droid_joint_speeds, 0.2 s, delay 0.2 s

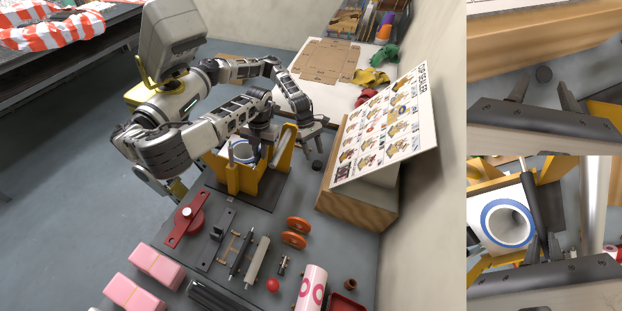R joints 120 20 -102 103 113 -82 -11, 390 -28 196, 7 0 -100, 100 0 7, 17. L joints 76 53 -84 102 67 -54 25, 548 182 61, 51 -30 -81, -50 -87 1, 56. Torso joints 259. Base. Camera 565 -502 749, -34 58 -74, 89 46 -5

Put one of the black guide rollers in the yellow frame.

[-0.06, 0.00, -0.04, 0.04, -0.07, 0.07, 0.04, 1.00, 0.00, 0.00, 0.00, 0.00, 0.00, 0.00, 0.00, 0.49, 0.000, 0.000, 0.000, 0.00]
